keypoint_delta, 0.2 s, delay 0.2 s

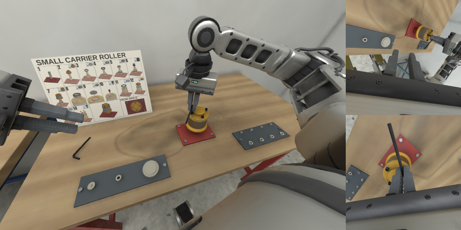R 67 259 306, 0 100 -1, -94 1 34, 4. L -211 182 162, 63 71 33, 63 -71 32, 23. Base. Camera 422, 0 70 72, 100 0 0

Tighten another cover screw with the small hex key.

R508500500492500521506500482 L500500500 B500500500
